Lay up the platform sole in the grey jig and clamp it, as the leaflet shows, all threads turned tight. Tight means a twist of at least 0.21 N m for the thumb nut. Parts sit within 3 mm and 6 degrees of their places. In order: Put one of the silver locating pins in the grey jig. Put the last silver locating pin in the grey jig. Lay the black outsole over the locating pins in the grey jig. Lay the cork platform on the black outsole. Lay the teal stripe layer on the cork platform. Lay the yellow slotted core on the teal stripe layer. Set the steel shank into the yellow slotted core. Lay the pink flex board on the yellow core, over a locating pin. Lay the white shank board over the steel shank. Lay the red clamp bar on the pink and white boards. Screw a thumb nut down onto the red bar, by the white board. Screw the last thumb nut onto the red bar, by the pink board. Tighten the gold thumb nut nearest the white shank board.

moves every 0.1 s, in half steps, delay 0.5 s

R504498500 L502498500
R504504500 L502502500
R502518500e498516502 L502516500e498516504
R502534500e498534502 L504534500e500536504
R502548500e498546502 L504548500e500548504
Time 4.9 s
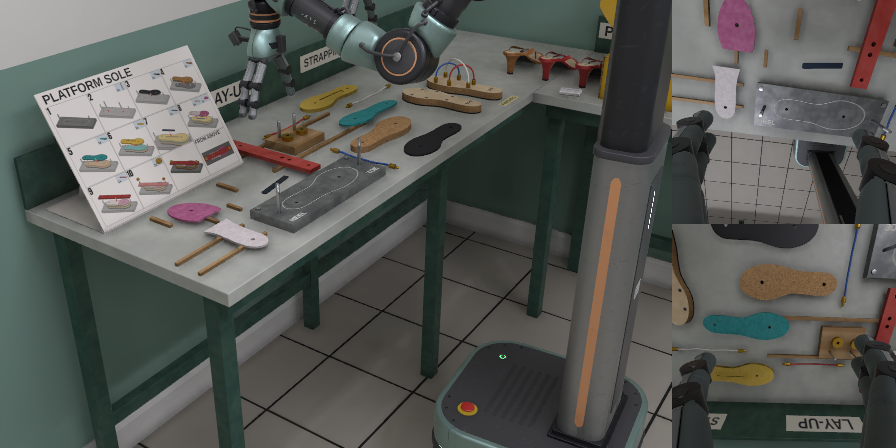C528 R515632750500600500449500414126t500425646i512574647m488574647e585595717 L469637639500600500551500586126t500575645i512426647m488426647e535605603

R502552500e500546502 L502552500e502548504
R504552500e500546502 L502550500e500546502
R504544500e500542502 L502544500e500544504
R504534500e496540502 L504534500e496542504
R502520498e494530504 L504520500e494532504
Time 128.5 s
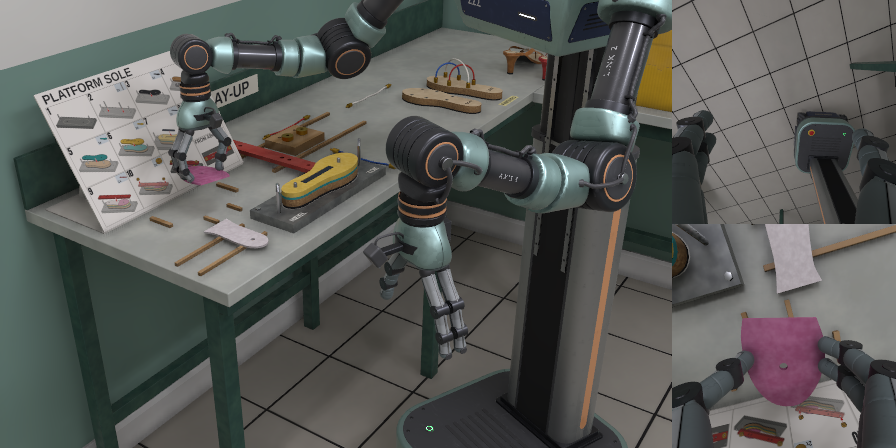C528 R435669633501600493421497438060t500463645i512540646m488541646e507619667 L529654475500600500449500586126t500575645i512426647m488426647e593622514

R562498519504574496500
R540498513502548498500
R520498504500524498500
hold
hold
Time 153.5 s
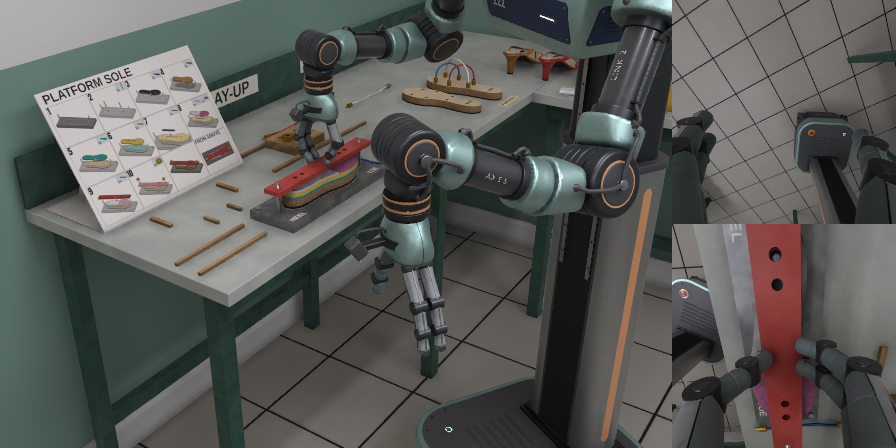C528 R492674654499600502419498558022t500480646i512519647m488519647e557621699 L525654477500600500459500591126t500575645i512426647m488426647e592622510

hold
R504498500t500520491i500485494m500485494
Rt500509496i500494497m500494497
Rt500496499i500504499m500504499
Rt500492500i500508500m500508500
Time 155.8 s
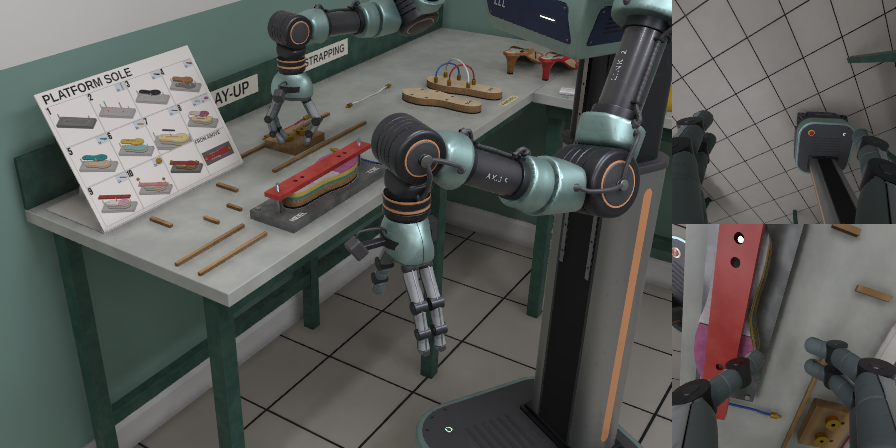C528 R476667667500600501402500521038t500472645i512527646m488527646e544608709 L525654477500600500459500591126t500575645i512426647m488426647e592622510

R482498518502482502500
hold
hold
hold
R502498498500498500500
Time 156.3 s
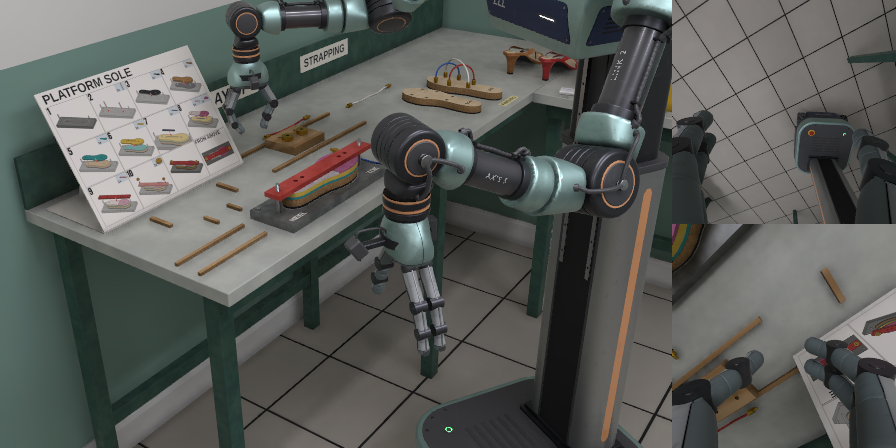C528 R452667687501600499408501462038t500472645i512527646m488527646e530606702 L525654477500600500459500591126t500575645i512426647m488426647e592622510

hold
R502498498500500500500
R502496500 B497498497
B486493488
B472486477
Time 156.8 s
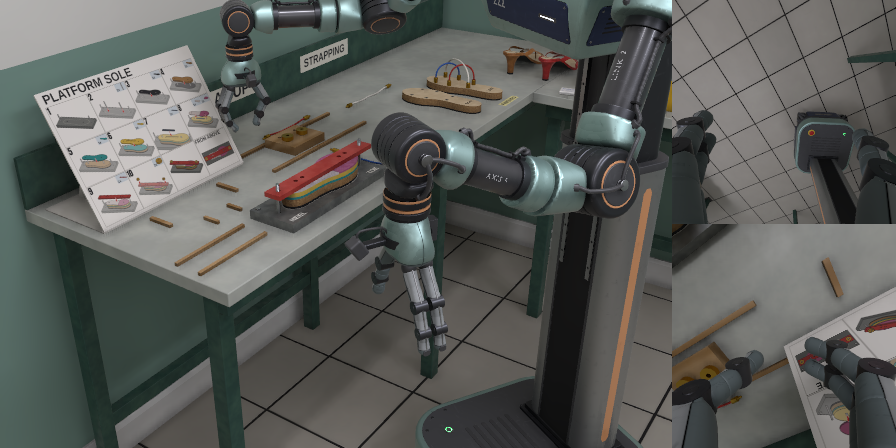C528 R449667689500600500411500454038t500472645i512527646m488527646e528606701 L525654477500600500459500591126t500575645i512426647m488426647e592622510

B461482468
B460481467
B467484473
B482491485
hold
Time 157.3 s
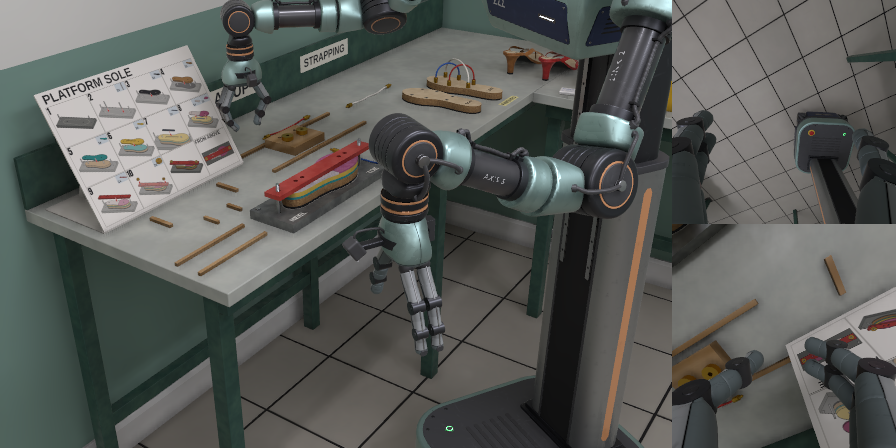C528 R451667691501600500411501455038t500472645i512527646m488527646e530606703 L524655479500600500460500592126t500575645i512426647m488426647e592622511

hold
hold
hold
hold
hold
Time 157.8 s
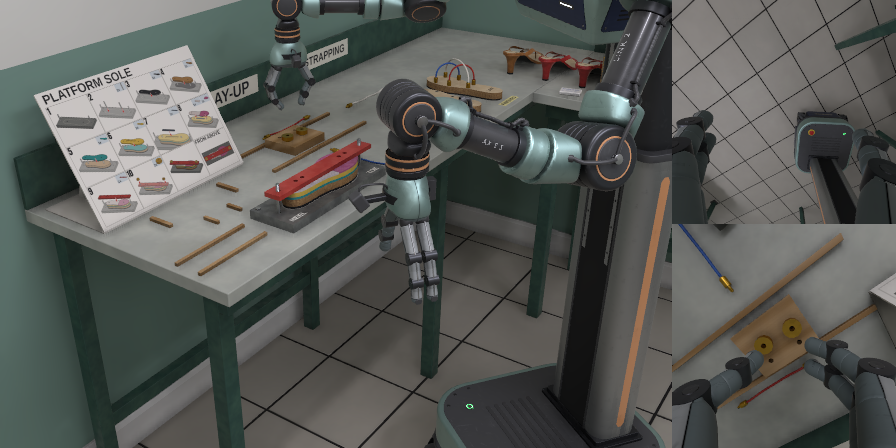C528 R474667724500600499407499464038t500472645i512527646m488527646e552606725 L527652505500600499469501595126t500575645i512426647m488426647e596622528

hold
hold
hold
hold
R502516500500498500500
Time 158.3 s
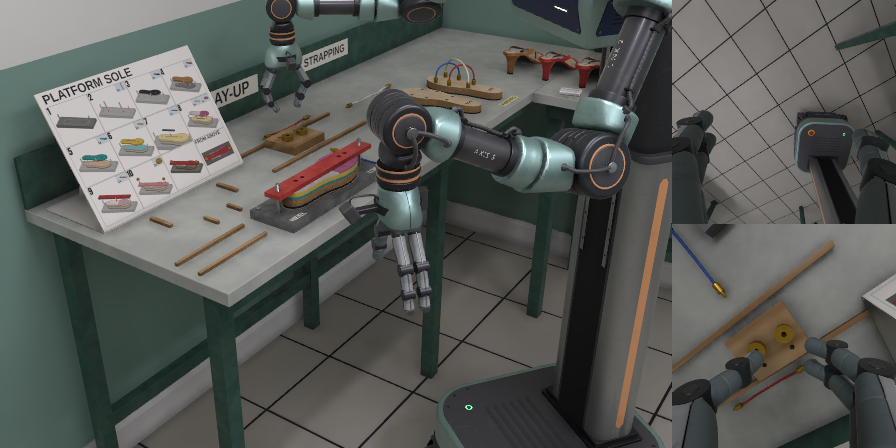C528 R471667720501600500407501464038t500472645i512527646m488527646e551606724 L524654501500600500469500595126t500575645i512426647m488426647e595622527

R502536500500494500500
R500562498500492502500
R498570496500492502500
R498566496
R500548498
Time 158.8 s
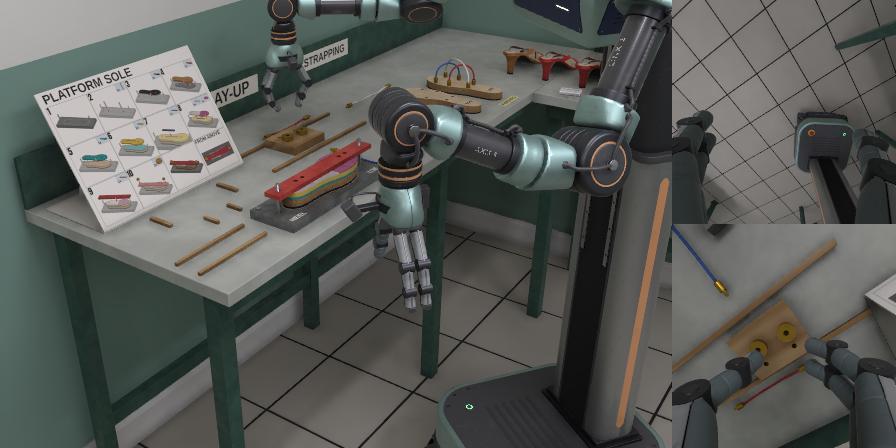C528 R472667720501600500407501464038t500472645i512527646m488527646e551606724 L524654501500600500469500595126t500575645i512426647m488426647e595622527

R502532500
R504522500
R504510500
hold
hold
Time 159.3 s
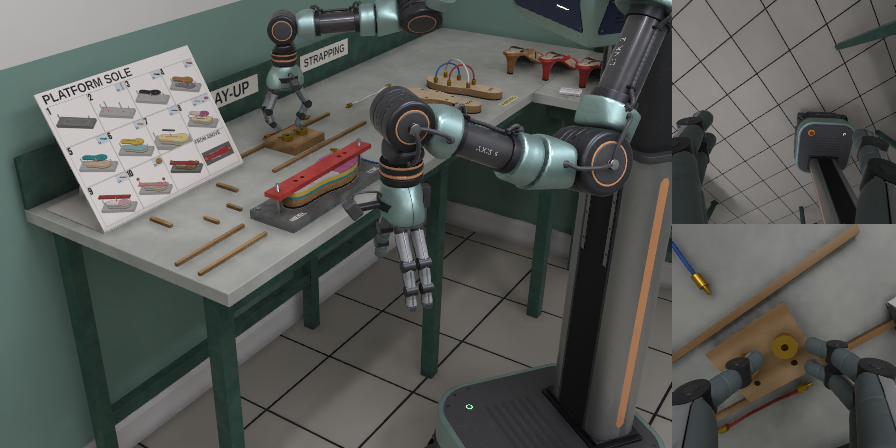C528 R471681720500600500409500459038t500472645i512527646m488527646e550611717 L525654502500600500469500595126t500575645i512426647m488426647e595622527

hold
hold
R502498500
R502498502
hold
hold
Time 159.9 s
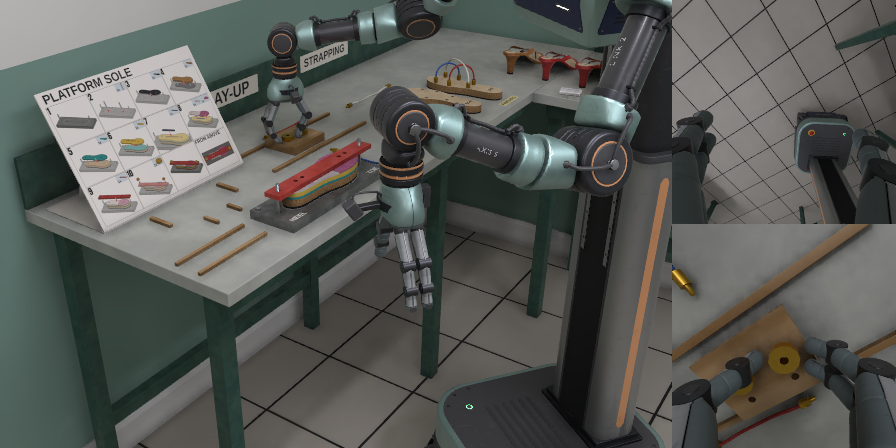C528 R471687720500600500409500459038t500472645i512527646m488527646e549612714 L525654502500600500469500595126t500575645i512426647m488426647e595622527

hold
Rt500504500i500496500m500496500
hold
Rt500504500i500496500m500496500
Rt500504500i500496500m500496500
Rt500504500i500496500m500496500
Rt500504500i500496500m500496500
Rt500504500i500496500m500496500
Rt500499500i500496500m500496500
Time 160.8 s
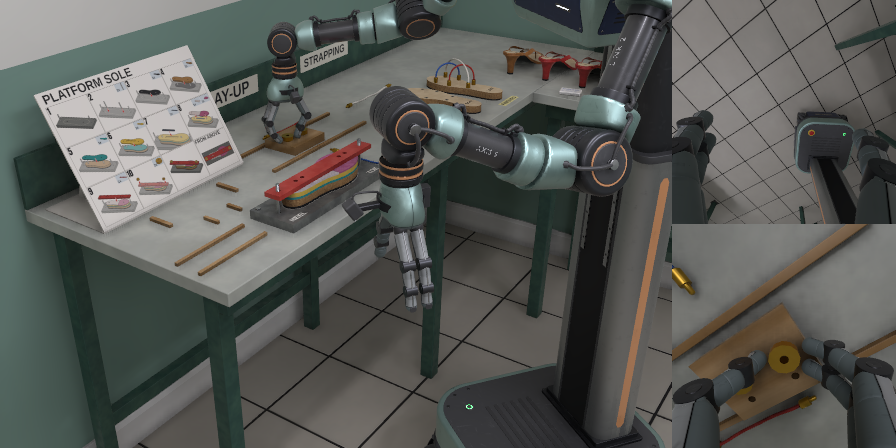C528 R471687720500600500409500459032t500475645i512524646m488524646e549612714 L525654502500600500469500595126t500575645i512426647m488426647e595622527

Rt500501500i500499500m500501500
Rt500504499i500498499m500498499
Rt500508498i500496499m500497499
Rt500510497i500494498m500494498
Rt500508497
R502494500t500508497i500493498m500493498
R502488500i500492498
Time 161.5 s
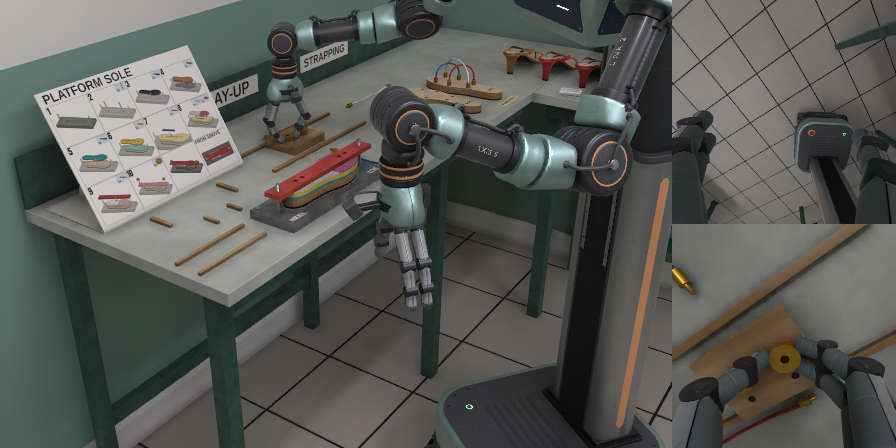C528 R471687720500600500409500459024t500478646i512520647m488519647e549612714 L525654502500600500469500595126t500575645i512426647m488426647e595622527

R504478500
R504456496500498500500
R502426492500494500500
R501412474500478500500
R501422446500454500500
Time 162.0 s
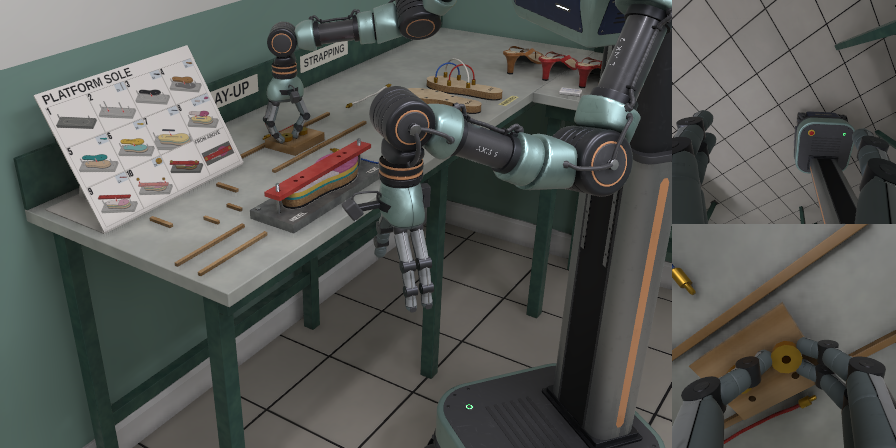C528 R471687720500600500409500459021t500481645i512520647m488518646e549612714 L525654502500600500469500595126t500575645i512426647m488426647e595622527

R502444416500430500500
R500472396500414500500
R501490386500404500500
R501496384500402500500
R501496386500402500500
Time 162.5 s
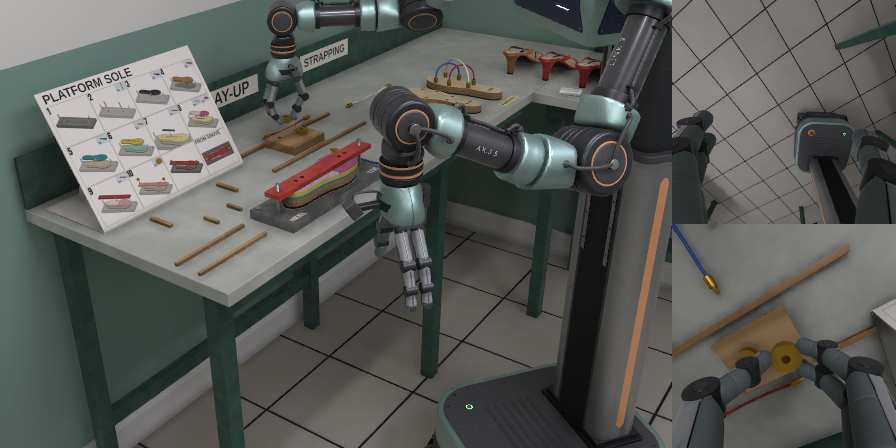C528 R471672717500600500414500449021t500481645i512519647m488518646e551609719 L525654502500600500469500595126t500575645i512426647m488426647e595622527

R503498382500400498500
R503498384500400500500
R501498384500400500500
R501498384500400500500
R501498382500400500500
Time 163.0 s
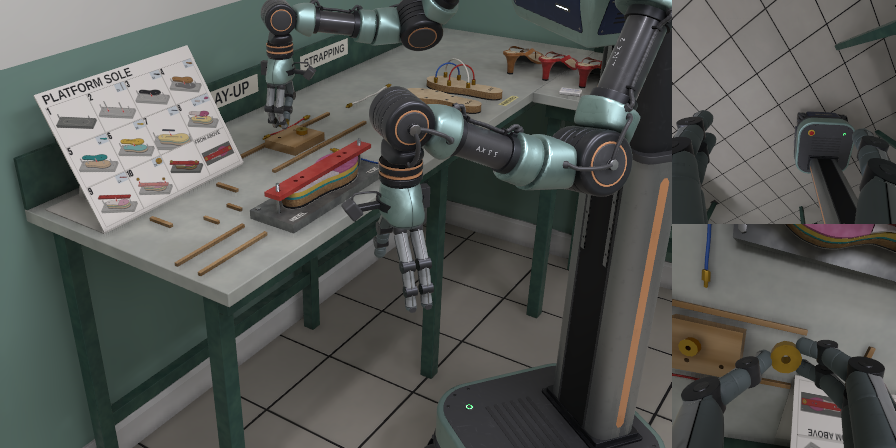C528 R471667690500600500475500403021t500481645i512519647m488518646e549617708 L525654502500600500469500595126t500575645i512426647m488426647e595622527

R501498384500400500500
R501498388500402500500
R501496388500402500500
R503498390500404502500
R502498408498418502500
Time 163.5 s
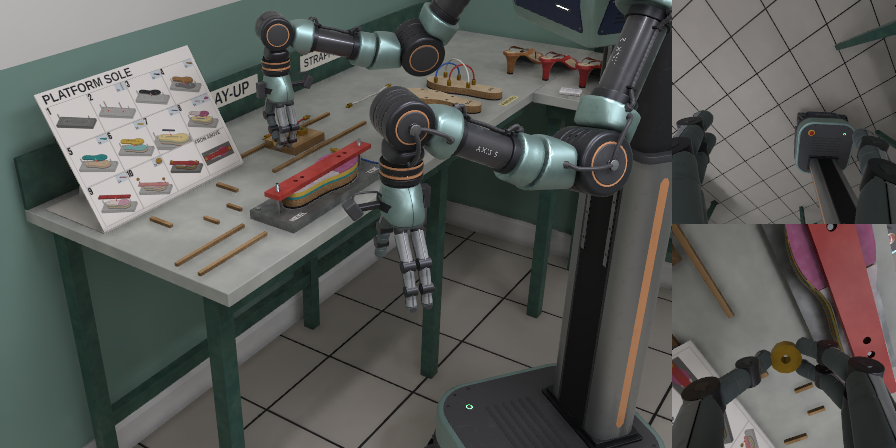C528 R471667660500600500559500420021t500481645i512519647m488518646e547624683 L525654502500600500469500595126t500575645i512426647m488426647e595622527

R502498432498440500500
R501500464500466500500
R502508486500484500500
R502512500
R502506502
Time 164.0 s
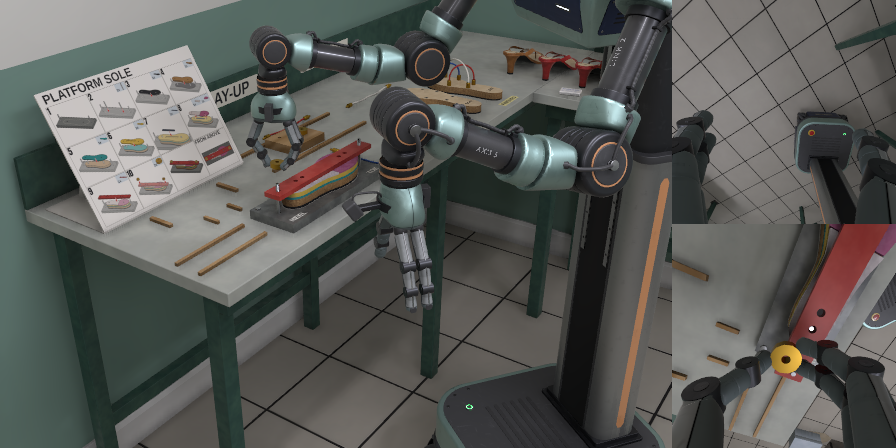C528 R471667631500600501600501491021t500481645i512519647m488518646e546622658 L525654501500600500469500595126t500575645i512426647m488426647e595622527

hold
hold
hold
hold
R502498504
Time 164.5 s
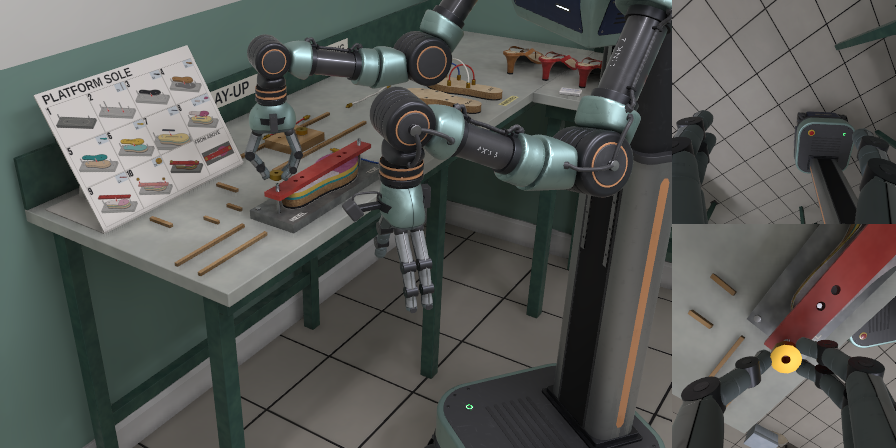C528 R471669624500600500599500514021t500481645i512519647m488518646e546620651 L525654502500600500469500595126t500575645i512426647m488426647e596622527

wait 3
R502500502
R504504502
R504506502
R504506502
R502508502
R502510502
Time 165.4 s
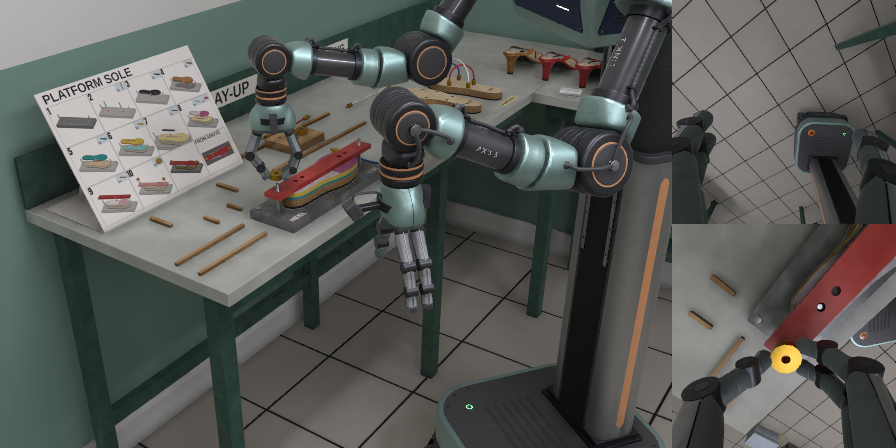C528 R471669624500600500599500514021t500481645i512519647m488518646e546620652 L525654501500600500469500595126t500575645i512426647m488426647e596622527

R502508500
R502508502
R502508502
R502508502
R502506502
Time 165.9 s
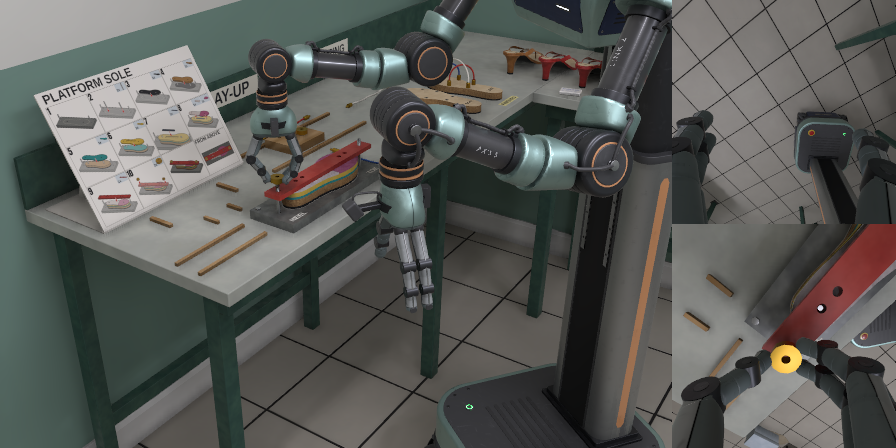C528 R471671624500600500599500514021t500481645i512519647m488518646e546620652 L525654501500600500469500595126t500575645i512426647m488426647e596622527

hold
Ri500493497m500495499
hold
hold
R500498502500512500500
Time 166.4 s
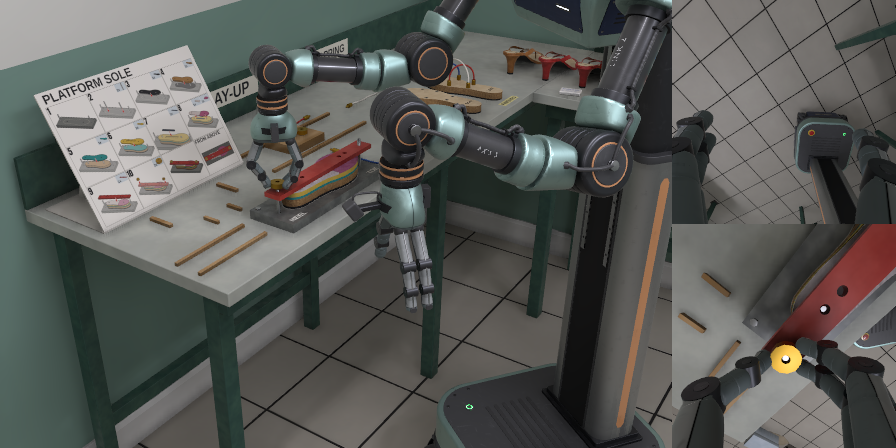C528 R471674624500600500599500514021t500481645i512519647m488518646e546621652 L525654501500600500469500595126t500575645i512426647m488426647e596622527

R500498502500530500500
R500498504500564502500
R502498504500594502500
R502498504500612500500
R502500504500616500500
R502498504500616500500
R504498504500618500500
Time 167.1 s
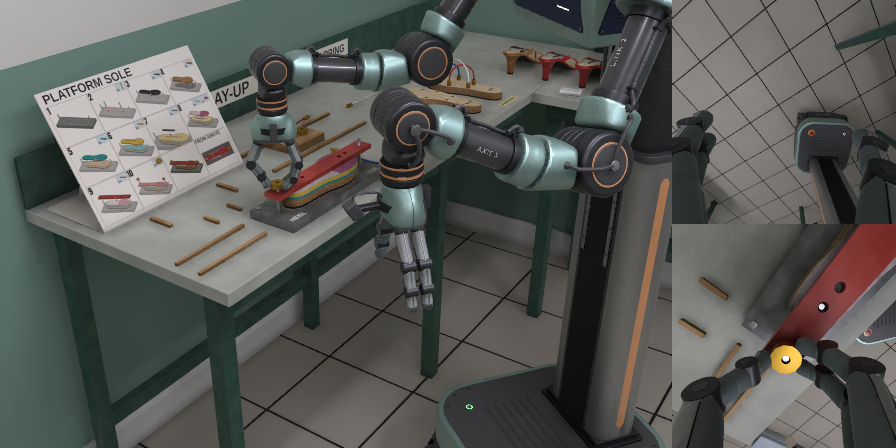C528 R471674624500600500600500504021t500481645i512519646m488518646e546620652 L525654501500600500469500595126t500575645i512426647m488426647e596622527

R504498504500618500500
R504500502500618500500
R504498502500616500500
R504498502500618500500
R502498502500616500500
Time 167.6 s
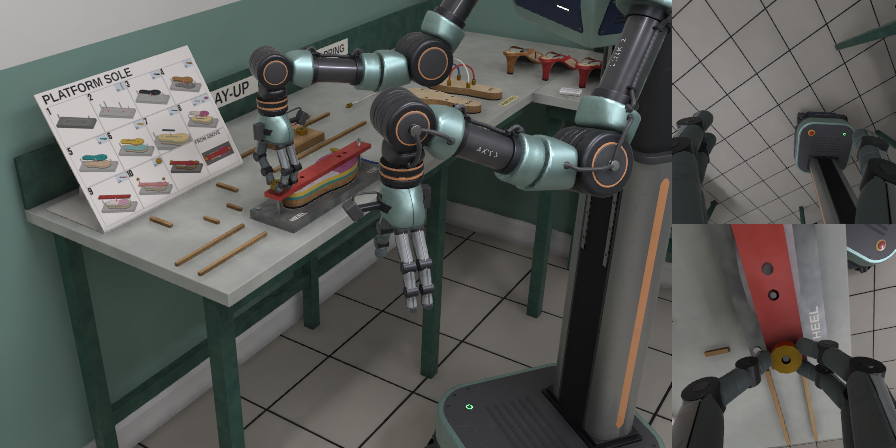C528 R472674624500600501564500423021t500481645i512519646m488518646e546621652 L525654501500600500469500595126t500575645i512426647m488426647e595622527

R502498502500616500500
R502498500500616500500
R502498500500616500500
R502498500500616500500
R502498500500618500500
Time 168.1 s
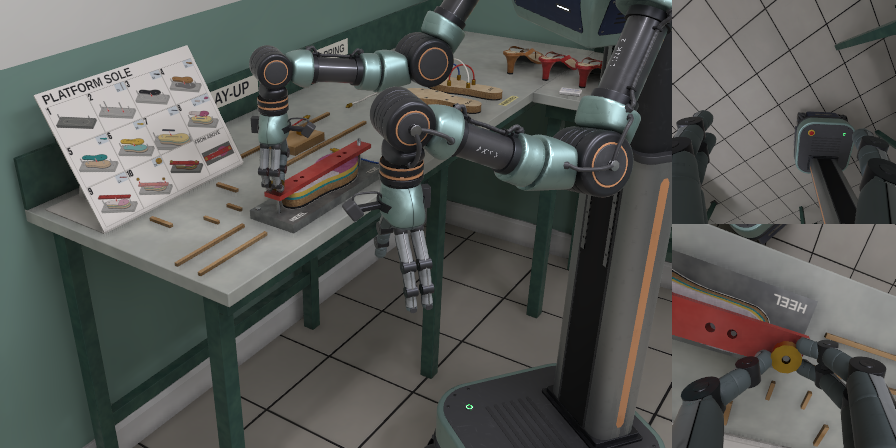C528 R472674625500600500466500406021t500481645i512519646m488518646e546621652 L525654501500600500469500595126t500575645i512426647m488426647e595622527

R502500500500616500500
R500500500500618500500
R500498500500616500500
R500498500500616500500
R500498502500616502500
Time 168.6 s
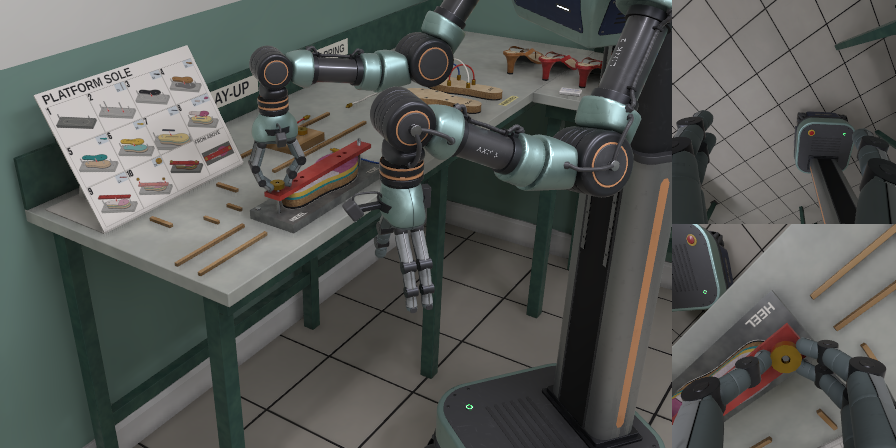C528 R472674624501600500402501481021t500481645i512519646m488518646e547621652 L525654501500600500469500595126t500575645i512426647m488426647e595622527

R500498502500616502500
R500498502500614500500
R498498502500616500500
R498498502500618500500
R500498504500616500500
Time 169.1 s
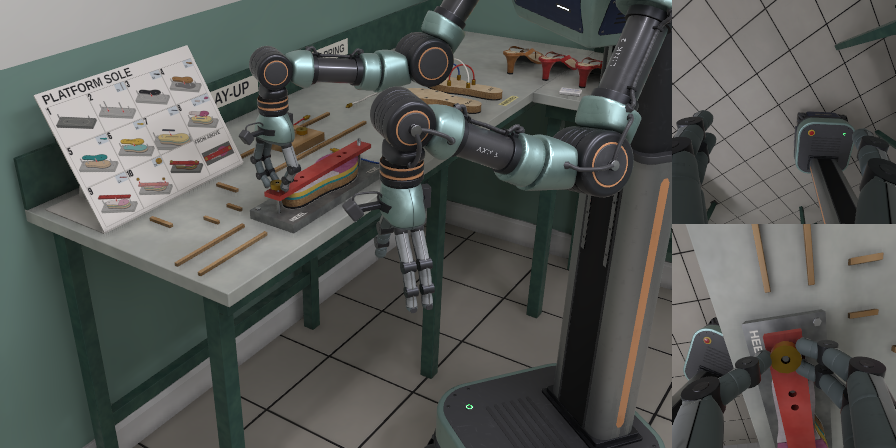C528 R472674624501600500433501574021t500481645i512519646m488518646e546621652 L525654501500600500469500595126t500575645i512426647m488426647e595622527

R500498504500618500500
R500498504500608502500
R500498504500570502500
R500498502500530500500
hold
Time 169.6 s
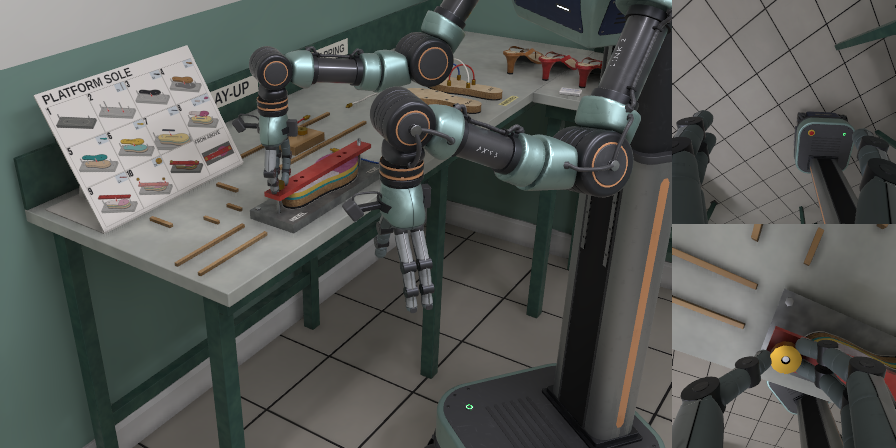C528 R472674624500600500528500596021t500481645i512519646m488518646e546621652 L525654501500600500469500595126t500575645i512426647m488426647e595622527

hold
R502498502500496502500t500506498i500495499
R502498502500486502500t500502500i500498500m500498500
R502498502500448500500t500499500i500501500m500501500
R502498502500406500500t500498500i500502500m500502500
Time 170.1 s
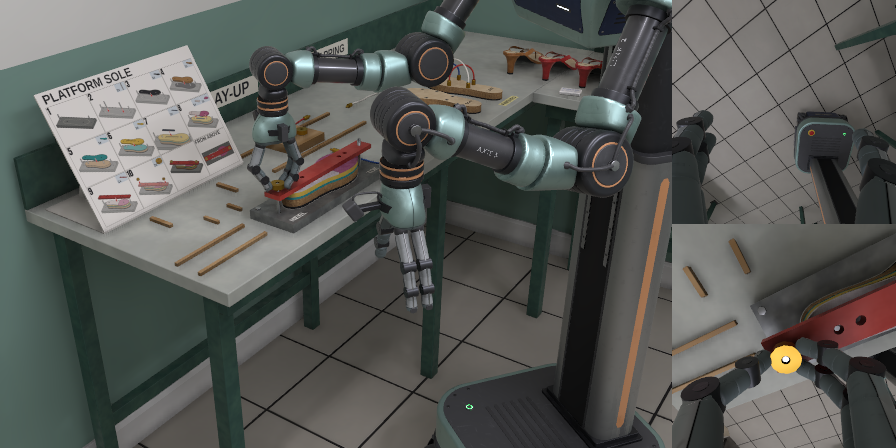C528 R471674624500600500585500553021t500481645i512519646m488518646e546621652 L525654501500600500469500595126t500575645i512426647m488426647e595622527

R502498502500384500500t500497500i500503500m500504500
R504498502500380500500i500502500
R504498502500380500500
R504498500500376500500
R504498500500378500500m500501500
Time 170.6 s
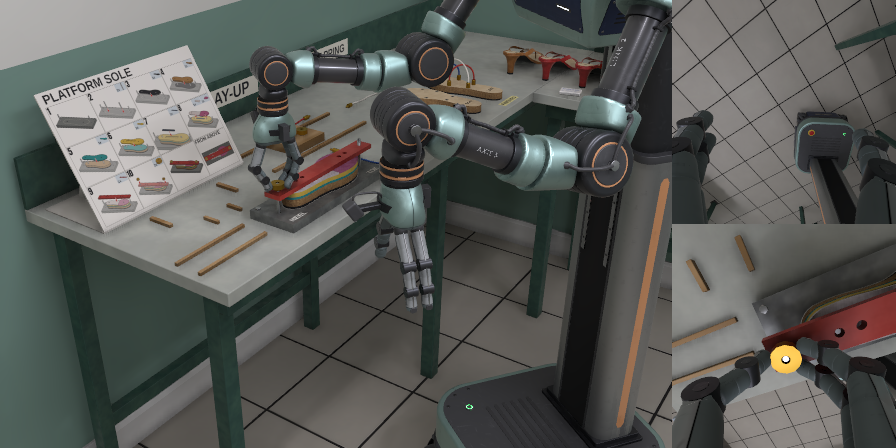C528 R471674624499600500576500565022t500480645i512520646m488519647e546621652 L525654501500600500469500595126t500575645i512426647m488426647e595622527

R504498502500382500500t500499500
R504498502500380500500i500501500
R502498502500380500500t500499500
R502498502500378500500
R502498504500378500500
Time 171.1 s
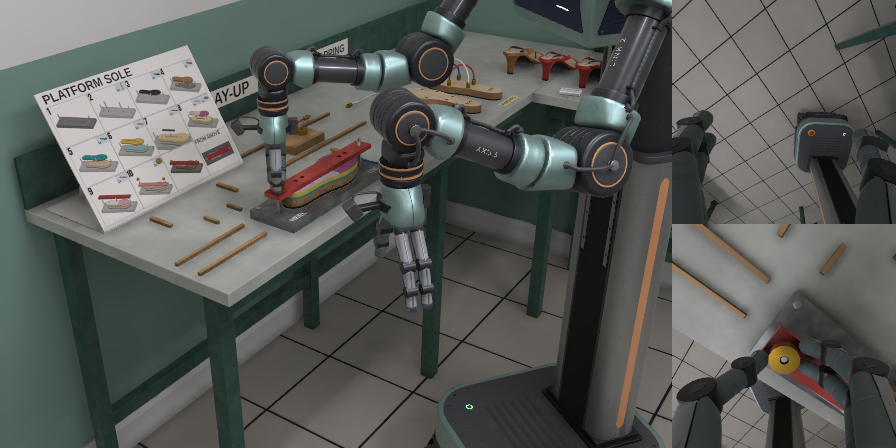C528 R472674624500600500481500598028t500477646i512522646m488522647e547621652 L525654501500600500469500595126t500575645i512426647m488426647e595622527

R502498504500380500500
R502498504500378500500
R502498502500378500500
R502498502500378500500
R500498502500380500500
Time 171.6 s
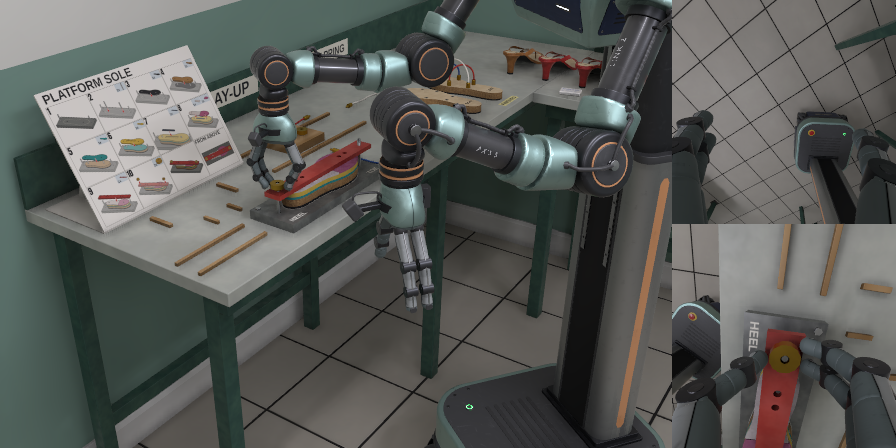C528 R472674624500600500405500531030t500476646i512523646m488523647e547621652 L525654501500600500469500595126t500575645i512426647m488426647e595622527

R500498502500378500500
R500498502500380500500
R500498502500378500500
R500498502500378500500
R500498502500380500500
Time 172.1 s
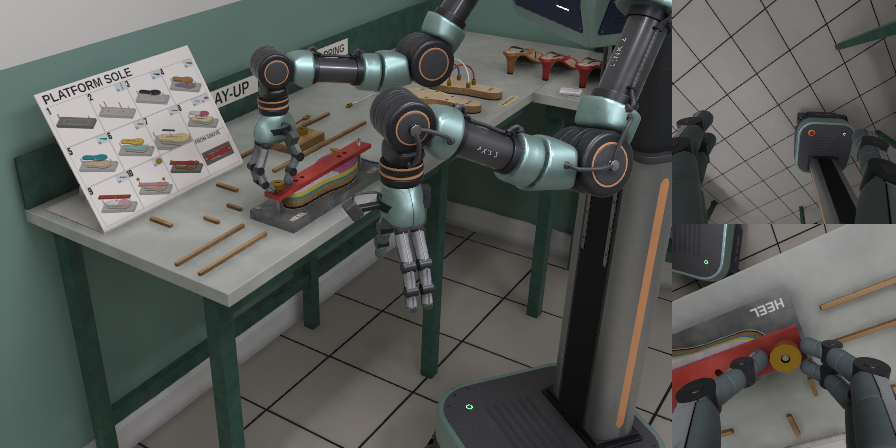C528 R472674624500600500426500433030t500476646i512523646m488523647e547621652 L525654501500600500469500595126t500575645i512426647m488426647e596622527

R502498502500380500500
R502498500500380500500
R502498500500378500500
R500498500500380502500
R500498500500382502500
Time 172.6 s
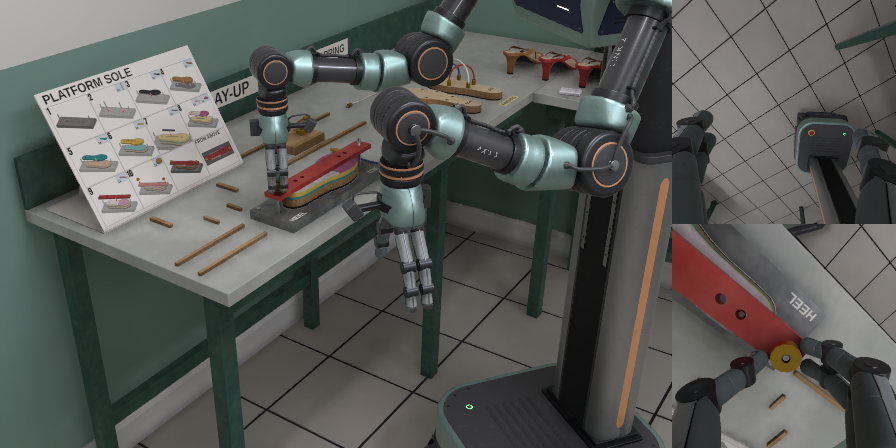C528 R472674624500600500525500403030t500476646i512523646m488523647e546621652 L525654501500600500469500595126t500575645i512426647m488426647e595622527

R502498500500410500500
R502498500500460500500
R502498502500490500500
hold
Rt500502500i500499500m500498500
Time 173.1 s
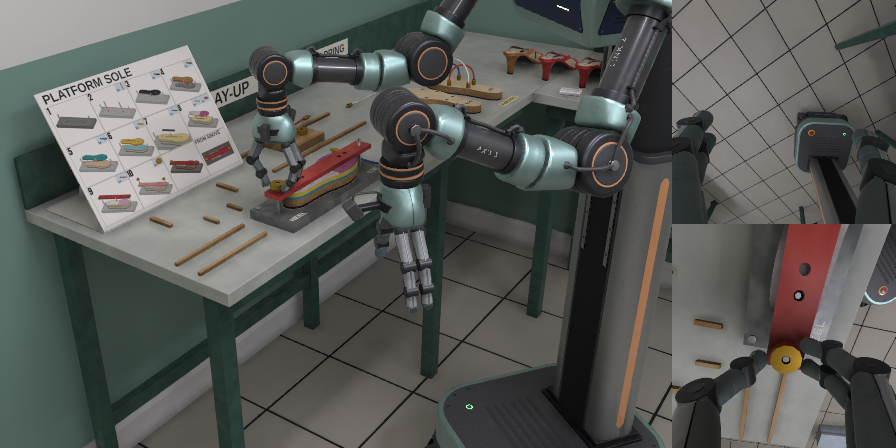C528 R471674624500600500596500474030t500476646i512523646m488523647e546621652 L525654501500600500469500595126t500575645i512426647m488426647e595622527

R502498502500502500500t500505500i500496500m500494500
R502498502500504500500t500505500
R502498500500506500500t500505500i500496500m500499500
R502498500500506500500t500501500i500496500
R502498502500510500500i500496500
R502498502500516500500t500503499i500499500m500496499
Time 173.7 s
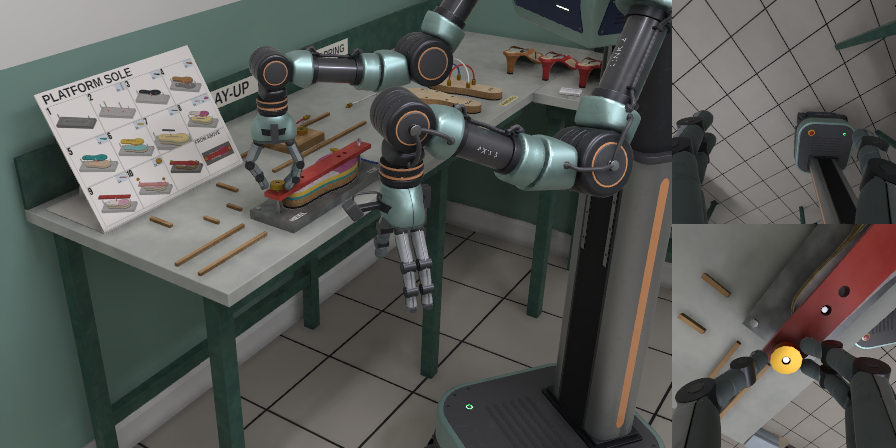C528 R471674624500600500599500514030t500476646i512523646m488523647e546621652 L525654501500600500469500595126t500575645i512426647m488426647e595622527

R502498502500546500500t500507498i500498499m500493498
R502498502500582500500t500506498m500494498
R502498502500606502500
R502498502500616502500t500506498i500497499
R502498502500616500500t500507498i500496499m500494499
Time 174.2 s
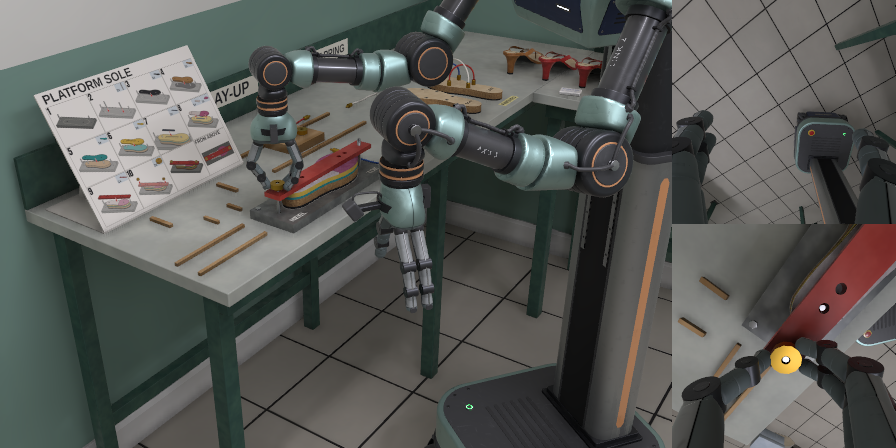C528 R471674624500600501600500508023t500480646i512519647m488521647e546621652 L525654501500600500469500595126t500575645i512426647m488426647e595622527

R502498502498618500500
R502498502500616500500
R502498502500616500500t500507497i500495498m500494498
R502498500500616500500t500508497i500494498m500493498
R502498502500614502500
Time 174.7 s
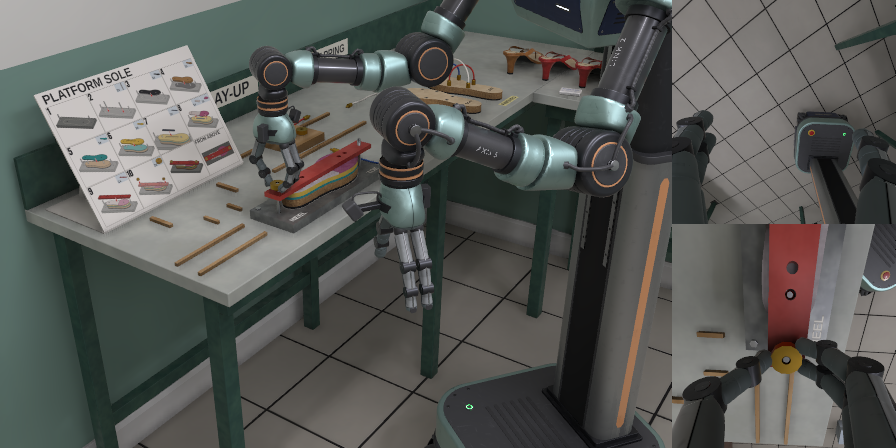C528 R471674624500600501582501443021t500481646i512519646m488520647e546621652 L525654501500600500469500595126t500575645i512426647m488426647e595622527

R502498502500618502500t500509497m500493498
R502498502500618500500
R500498502500616500500
R500498502500618500500
R500498502500618500500
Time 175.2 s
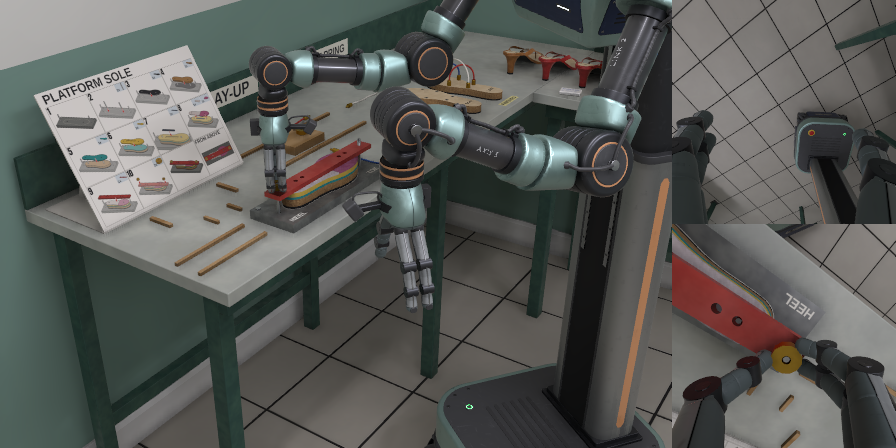C528 R472674625501600500492500400020t500481645i512518646m488519647e546621652 L525654501500600500469500595126t500575645i512426647m488426647e595622527

R500498502500616500500
R500498502500614500500
R500498502500614500500
R500498502500618500500
R500498502500618500500
